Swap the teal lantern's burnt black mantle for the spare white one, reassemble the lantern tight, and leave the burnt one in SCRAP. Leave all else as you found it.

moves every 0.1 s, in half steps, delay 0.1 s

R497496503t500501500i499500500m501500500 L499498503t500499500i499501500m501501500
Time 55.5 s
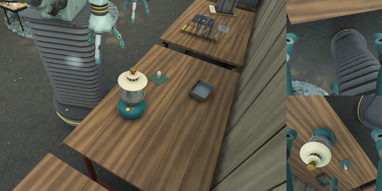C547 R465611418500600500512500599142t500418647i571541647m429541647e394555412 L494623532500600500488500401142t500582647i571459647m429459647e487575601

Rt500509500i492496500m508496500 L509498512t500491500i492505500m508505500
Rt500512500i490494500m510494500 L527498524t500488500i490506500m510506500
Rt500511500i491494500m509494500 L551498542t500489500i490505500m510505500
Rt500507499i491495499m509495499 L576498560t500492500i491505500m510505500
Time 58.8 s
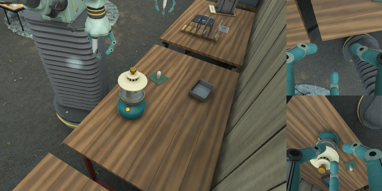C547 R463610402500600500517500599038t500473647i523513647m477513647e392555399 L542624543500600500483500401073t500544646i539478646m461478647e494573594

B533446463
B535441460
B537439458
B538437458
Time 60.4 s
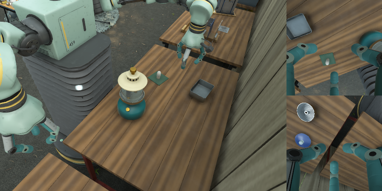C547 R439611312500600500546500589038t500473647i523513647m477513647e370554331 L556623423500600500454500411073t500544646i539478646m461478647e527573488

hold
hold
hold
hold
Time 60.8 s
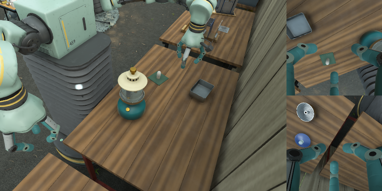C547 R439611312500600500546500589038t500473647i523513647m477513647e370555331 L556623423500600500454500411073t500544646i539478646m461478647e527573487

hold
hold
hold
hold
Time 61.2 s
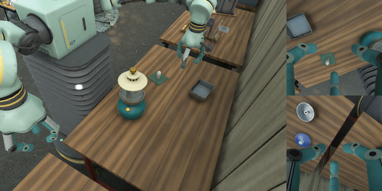C547 R439610312500600500546500589038t500473647i523513647m477513647e370554331 L556623423500600500454500411073t500544646i539478646m461478647e527573487

hold
hold
R497496503
R495496504499500498500
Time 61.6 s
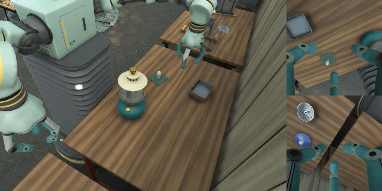C547 R439611312500600500546500589038t500473647i523513647m477513647e370554331 L556623423500600500454500411073t500544646i539478646m461478647e527573487

R492496501
R487496499499502496500
R483498496498502494500
R480498497499502492500e477510501
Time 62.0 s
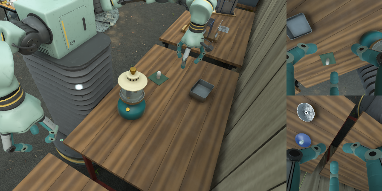C547 R438611312501600500546500589038t500473647i523513647m477513647e369555331 L556623423500600500454500411073t500544646i539478646m461478647e527573487

R477498496499502492500e473512502
R475498497498502490500e469512504
R475502497499502487500e465520503
R475504497499502487500e462524502
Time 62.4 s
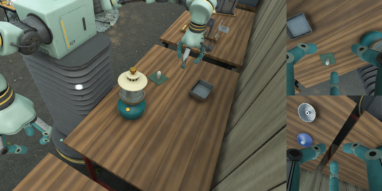C547 R435611311506600499547498588038t500473647i523513647m477513647e364557331 L556623423500600500454500411073t500544646i539478646m461478647e527573487

R475506497499502486500e460532501
R476508499500500485500e459536499
R479512502500498483500e459540499
R483516505500498483500e460548497
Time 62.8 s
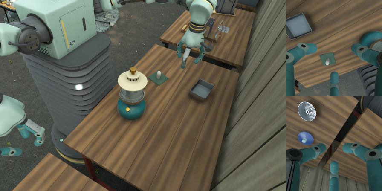C547 R432612310513599499547495588038t500473647i523513647m477513647e358562332 L556623423500600500454500411073t500544646i539478646m461478647e527573487

R488518507501496480500e462554496
R496520510500494478500e465560494
R506520515500492478500
R514520520499490477500
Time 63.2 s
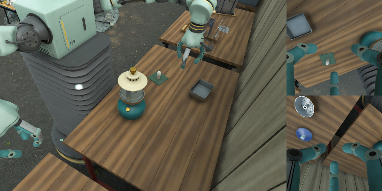C547 R431616311525597500544489589038t500473647i523513647m477513647e350572332 L556623423500600500454500411073t500544646i539478646m461478647e527573487

R523518525499488477500e486572486
R532516530499484475500e494572485
R542514535499482475500e503574481
R551510542499480475500e513576478
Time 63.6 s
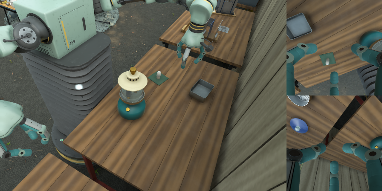C547 R434618313535594501537485591038t500473647i523513647m477513647e348579330 L556623423500600500454500411073t500544646i539478646m461478647e527573487

R562506548498478473500e526574474
R572502555500478474500e539572469
R584500563505478474500e559574465
R596500573513480480500e583574460 Le499502492
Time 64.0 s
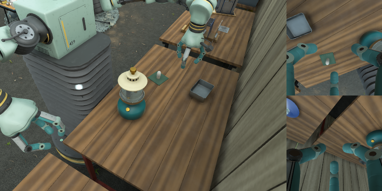C547 R446619321548587506523480595038t500473647i523513647m477513647e351592326 L556623423500600500454500411073t500544646i539478646m461478647e527573487

R610498585522484485500e611572454
R624496599530490494500e642562452
R632492613536494503500e668546456
R629488623538496513500e682528466 L500498504
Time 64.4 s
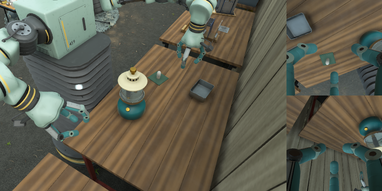C547 R460620332553583519516469594038t500473647i523513647m477513647e363600322 L556623423500600500454500411073t500544646i539478646m461478647e527573487

R620482628537498522500e685512478
R609476631531500529500e686496490
R597472634524502533500e685476504
R587468636517504536500e681462516
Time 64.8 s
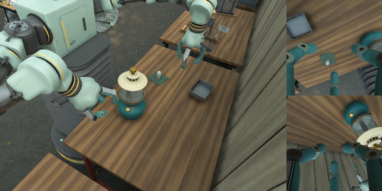C547 R480617354541584536521453586038t500473647i523513647m477513647e396602317 L556623423500600500454500411073t500544646i539478646m461478647e527573487

R576466636509504538500e672446530 Le499500492
R564464634502506536500e663438540
R554464629495506536500e652428551
R545464622490508534500e638422559
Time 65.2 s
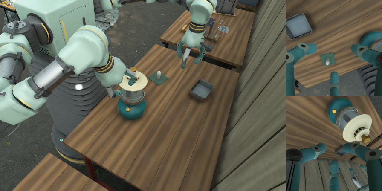C547 R489613371527588538530454584038t500473647i523513647m477513647e415597320 L556623423500600500454500411073t500544646i539478646m461478647e527572487

R536466617485510532500e626420566
R527468610480512530500e613420571
R519470602476514527500e601420576
R513472592475516523500e587420577
